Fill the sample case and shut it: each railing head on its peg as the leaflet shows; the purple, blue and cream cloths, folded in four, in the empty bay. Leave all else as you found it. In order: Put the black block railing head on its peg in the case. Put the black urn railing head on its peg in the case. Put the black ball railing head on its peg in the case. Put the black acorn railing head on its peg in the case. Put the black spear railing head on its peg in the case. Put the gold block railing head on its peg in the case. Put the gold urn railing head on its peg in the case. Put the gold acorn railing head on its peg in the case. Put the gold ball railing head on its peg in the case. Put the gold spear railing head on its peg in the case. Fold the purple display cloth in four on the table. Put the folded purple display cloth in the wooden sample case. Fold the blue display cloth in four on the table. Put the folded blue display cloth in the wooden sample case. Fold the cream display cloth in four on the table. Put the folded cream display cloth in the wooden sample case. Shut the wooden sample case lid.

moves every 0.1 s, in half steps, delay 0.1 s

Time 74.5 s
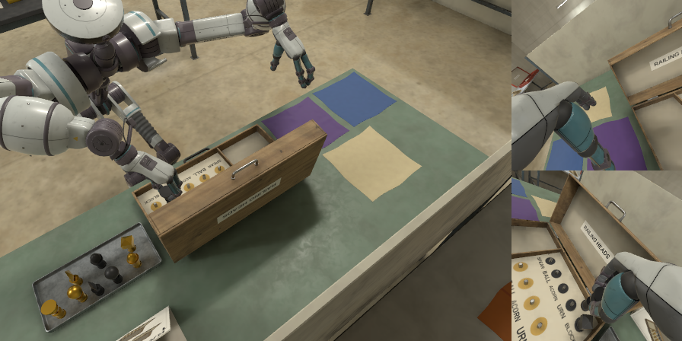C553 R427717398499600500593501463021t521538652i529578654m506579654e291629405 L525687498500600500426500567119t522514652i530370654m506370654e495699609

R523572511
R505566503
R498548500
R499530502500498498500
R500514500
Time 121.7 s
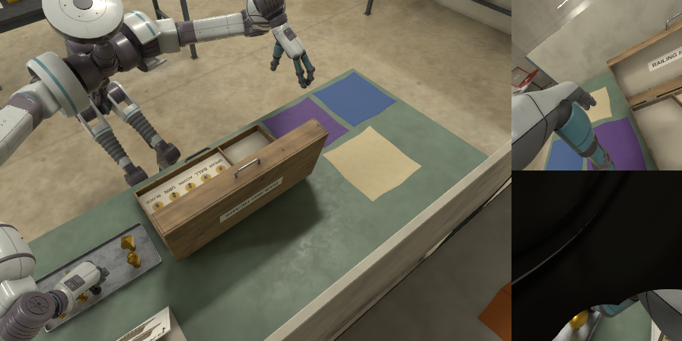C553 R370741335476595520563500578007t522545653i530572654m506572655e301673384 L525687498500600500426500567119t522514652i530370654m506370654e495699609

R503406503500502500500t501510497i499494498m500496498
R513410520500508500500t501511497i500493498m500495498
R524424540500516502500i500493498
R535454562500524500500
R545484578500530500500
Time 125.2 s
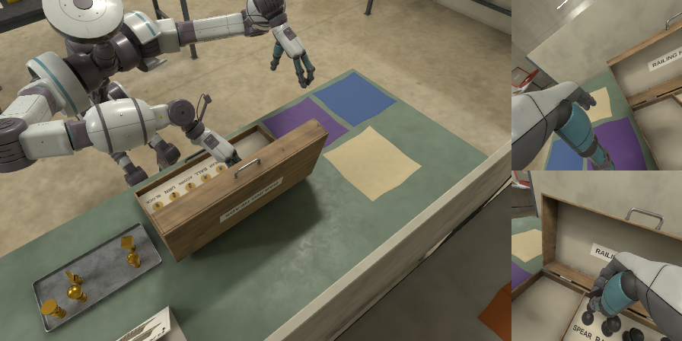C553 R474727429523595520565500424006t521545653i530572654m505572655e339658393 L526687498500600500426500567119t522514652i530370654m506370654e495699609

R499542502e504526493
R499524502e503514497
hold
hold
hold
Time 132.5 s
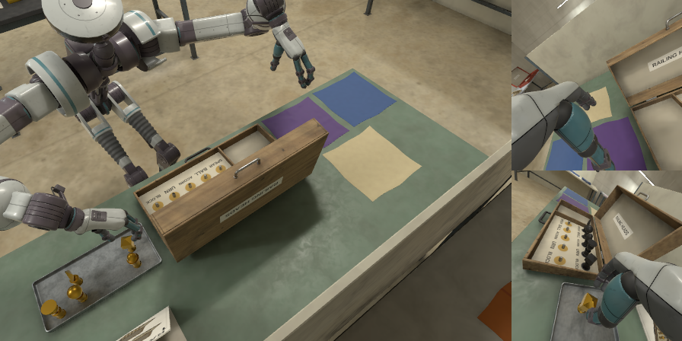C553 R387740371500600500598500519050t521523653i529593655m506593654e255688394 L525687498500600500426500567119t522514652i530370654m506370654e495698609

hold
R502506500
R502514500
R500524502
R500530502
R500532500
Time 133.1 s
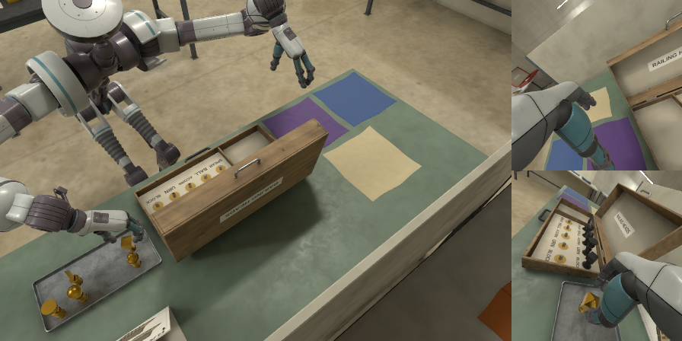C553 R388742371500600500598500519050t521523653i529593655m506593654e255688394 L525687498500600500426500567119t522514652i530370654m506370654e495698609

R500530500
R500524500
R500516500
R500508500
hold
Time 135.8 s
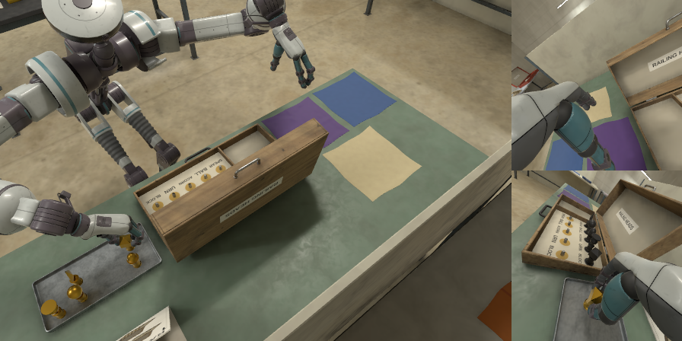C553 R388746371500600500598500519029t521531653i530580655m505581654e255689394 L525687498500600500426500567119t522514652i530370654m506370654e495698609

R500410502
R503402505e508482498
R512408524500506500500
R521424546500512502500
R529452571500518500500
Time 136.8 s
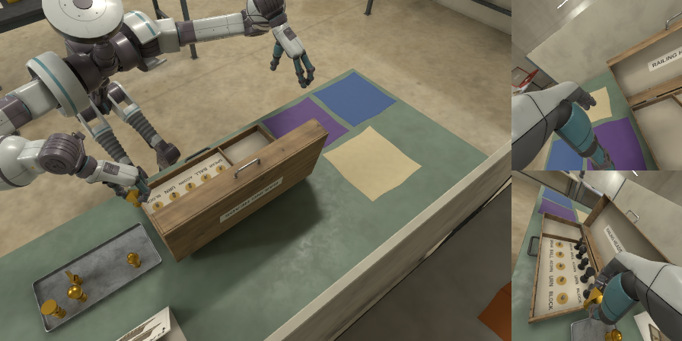C553 R399719398499600500600501496029t521531653i530580655m505581654e260678393 L525686498500600500426500567119t522514652i530370654m506370654e495699609

R526538568501516498500
R515568540502510500500
R506580515
R501572504e503524495
R498552500e497526497
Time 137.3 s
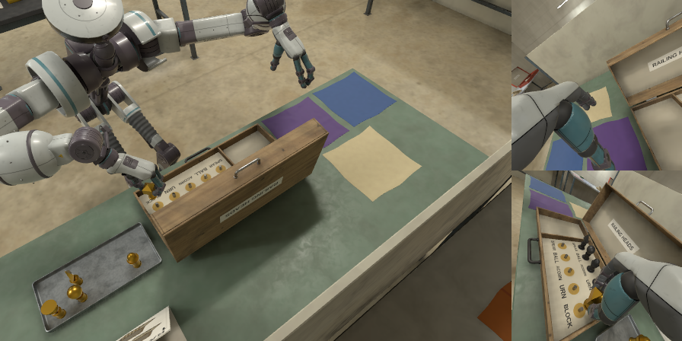C553 R404733411499600500599501485029t521531653i530580655m505581654e266677391 L525687498500600500426500567119t522514652i530370654m506370654e495699609

R498534500e498514499
R500514500
hold
hold
hold
R500502498
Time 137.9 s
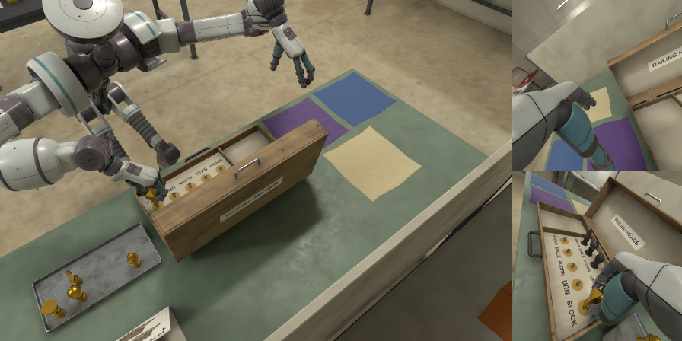C553 R404740411500600500599500485029t521531653i530580655m505581654e266680390 L525687498500600500426500567119t522514652i530370654m506370654e495699609

R500506498502500500500
R500510498
R500514498502500500500
R502514500
R500514500
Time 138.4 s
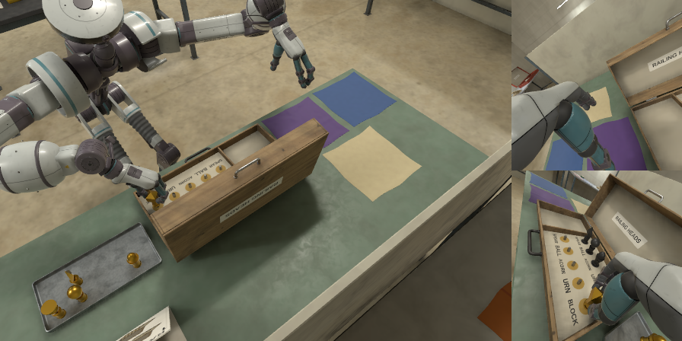C553 R404743410500600502599500485029t521531653i530580655m505581654e266681390 L525687498500600500426500567119t522514652i530370654m506370654e495699609

R500516500
R500516500
R500512500
R500508500
hold
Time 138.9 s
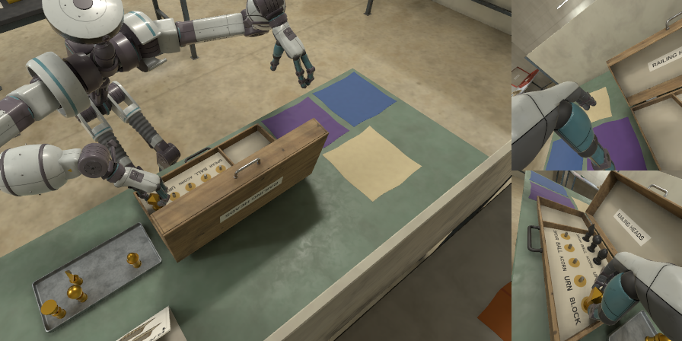C553 R404747410500600502599500485029t521531653i530580655m505581654e266682390 L525687498500600500426500567119t522514652i530370654m506370654e495699609

hold
R500502500
hold
R500504500t501512498i500492498m501497499
Rt500504500i500497500m500499500
Rt500499500i500501500m500501500
hold
Rt500499500i500501500m500501500
Ri500501500m500501500
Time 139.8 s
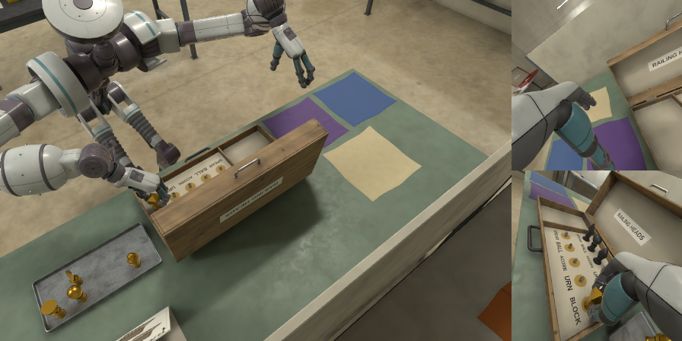C553 R404747410500600501599500485032t521529653i530582655m506582654e266682390 L525687499500600500426500567119t522514652i530370654m506370654e495699609

Rt500497500i500503500m500503500
Rt500494499i500509499m500507500
Rm500507500
Rt501498500i500505500
Rt501501500
hold
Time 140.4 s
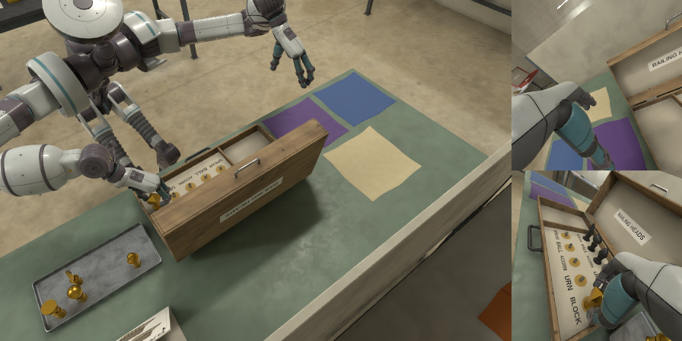C553 R404747410500600502599500485046t521524653i530590655m505590654e266682390 L525687498500600500426500567119t522514652i530370654m506370654e495699609

hold
R500484500t500499500i500502500m500502500
R500466500t500495500i500505499m500506500
R500446500e497488503
R497432497i500504500e493488504
R490424484500502500500
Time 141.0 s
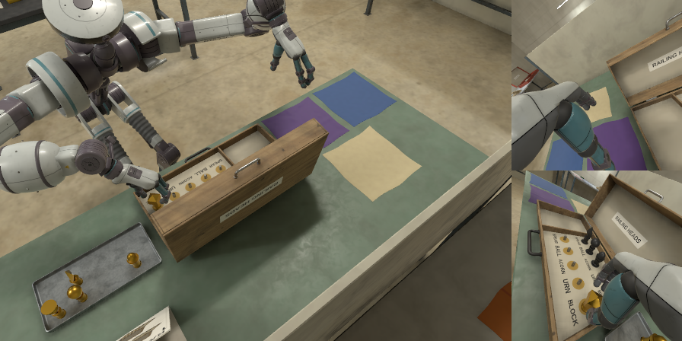C553 R404741410500600501599500485052t521522653i530594654m505595654e266680390 L525687498500600500426500567119t522514652i530370654m506370654e495699609

R478430466500506500500
R462456443500510500500
R449484423500512500500
R445500412500514502500
R444500410500514500500
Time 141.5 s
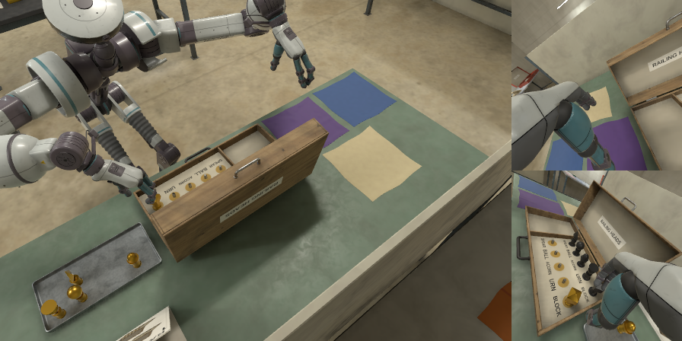C553 R397727399501600502598500479055t521520653i530596655m505596654e257680394 L525687499500600500426500567119t522514652i530370654m506370654e495699609

R445500414498514500500e455534519
R443502415499514502500
R443502413499514502500
R445500412498514500500
R445500414498516500500
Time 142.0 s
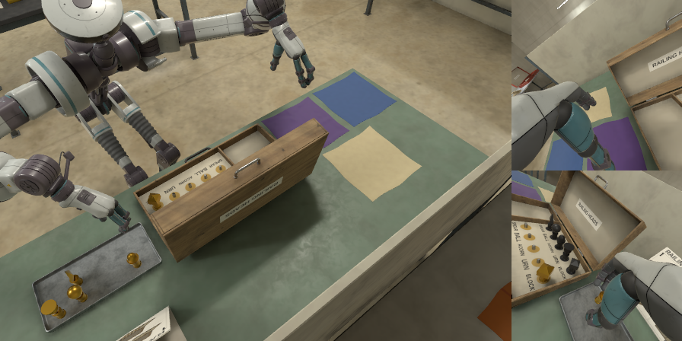C553 R381727375500600501594500466055t521520653i530596655m505596654e245687399 L525686499500600500426500567119t522514652i530370654m506370654e495698609

R445500414498516500500
R443498415498514500500
R443500413498514500500
R443500413498514500500
R445500414499514502500
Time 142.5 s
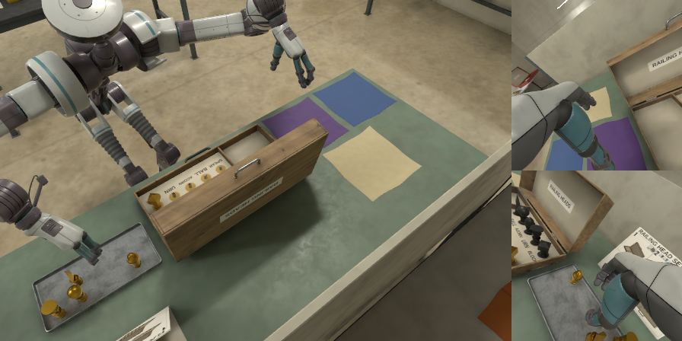C553 R366727351501600501589500454055t521520653i530596655m505596654e238691403 L525687499500600500426500567119t522514652i530370654m506370654e495698609

R445500414499514502500
R445500412498514500500
R445502414498514500500
R448510420498514500500
R462532443498510500500
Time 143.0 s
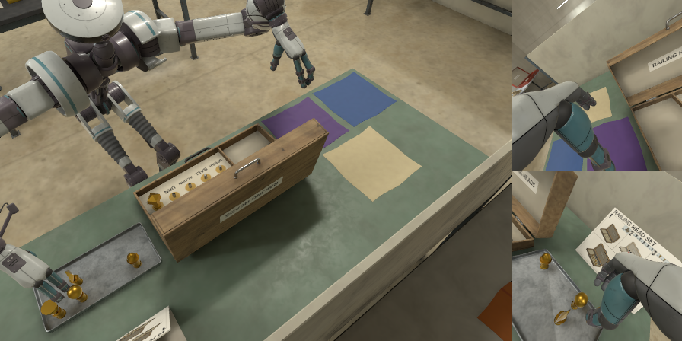C553 R351727328500600501582500443055t521520653i530596655m505596654e237692404 L525687499500600500426500567119t522514652i530370654m506370654e495698609

R481552470
R493550489498502500500
R500536498
R500518502
hold
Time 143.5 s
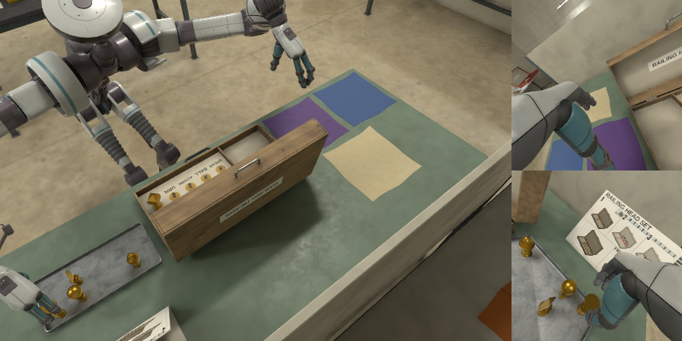C553 R346737319500600501579500439055t521520653i530596655m505596654e237693405 L525687498500600500426500567119t522514652i530370654m506370654e495698609

R500500500
hold
hold
R500506500
R500512500
R500520498
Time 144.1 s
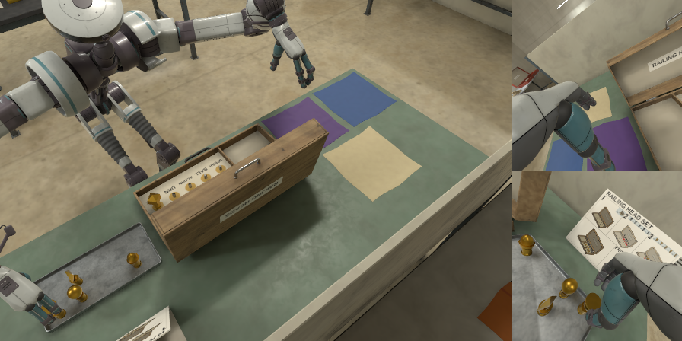C553 R346738319500600500579500439055t521520653i530596655m505596654e236693405 L525687498500600500426500567119t522514652i530370654m506370654e495698609

R498526499
R498528499
R500526500
R500518500e500508500
R500514500e500508500
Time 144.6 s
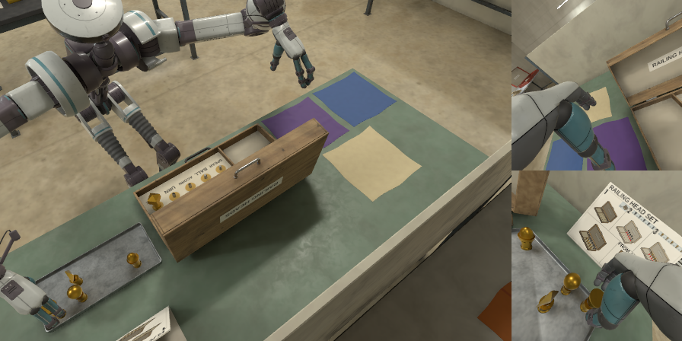C553 R346745319500600500579500439055t521520653i530596655m505596654e236694405 L525687498500600500426500567119t522514652i530370654m506370654e495698609

Re498504500
hold
hold
hold
Rt500503500i500498500m500499500
Rt500506500i500495500m500495500
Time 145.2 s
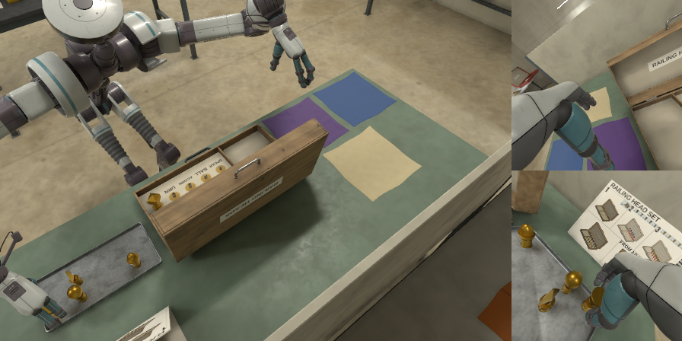C553 R346747319500600500579500439055t521520653i530596655m505596654e236695405 L525686499500600500426500567119t522514652i530370654m506370654e495699609

Ri500495500
Ri500495500m500495500
Rt500503500i500495500m500495500
Rt500503500i500495500m500495500
Ri500495500m500495500
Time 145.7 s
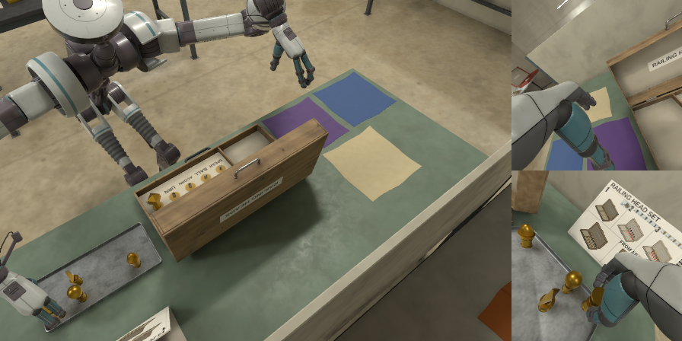C553 R346747319500600500579500439043t521526653i530589655m505590654e236695405 L525687499500600500426500567119t522514652i530370654m506370654e495699609

Rt500503500i500495500m500495500
Rt500503500i500495500m500495500
Rt500503500i500495500m500495500
Rt500504500i500495500m500495500
Rt500504500i500495500m500495500
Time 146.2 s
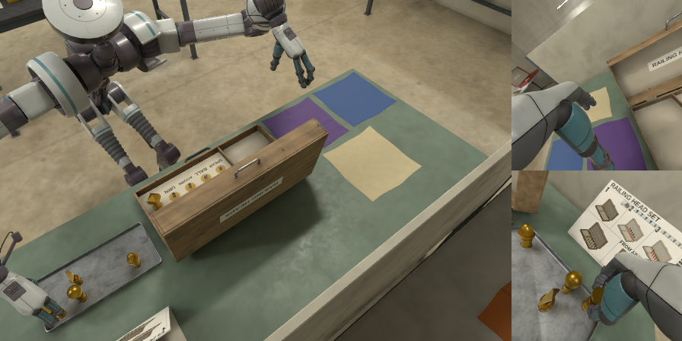C553 R346747319500600500579500439031t522530653i530582655m506582654e236695405 L525687499500600500426500567119t522514652i530370654m506370654e495699609

Rt500499500i500495500m500495500
Ri500497500m500495500
Ri500500499m500495500
Rm500495500
Rt500502500i500499500m501500500
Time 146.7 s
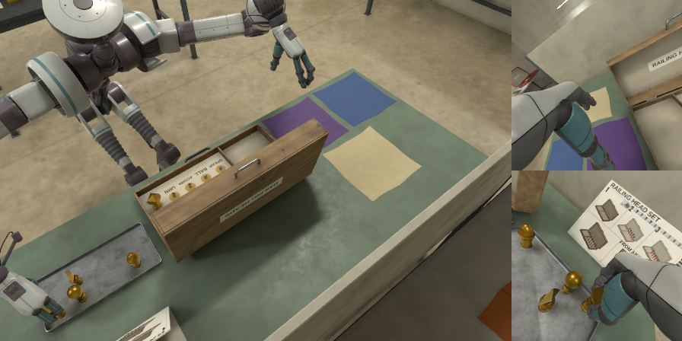C553 R346747319500600500579500439026t521529653i530577655m506574655e236695405 L525687498500600500426500567119t522514652i530370654m506370654e495699609

Rt500508499i500495499m500500499
Rt501512498i500492499m500499499
Ri500493498m500497499
hold
Rt500510498i499493498m500496498
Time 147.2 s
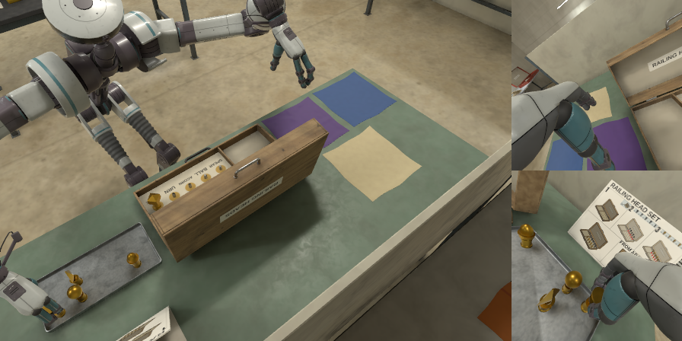C553 R346747319500600500579500439021t522532653i530575654m506574654e236695405 L525687499500600500426500567119t522514652i530370654m506370654e495699609

hold
hold
R500488500
R500470500
R500448500i500493498m501497499
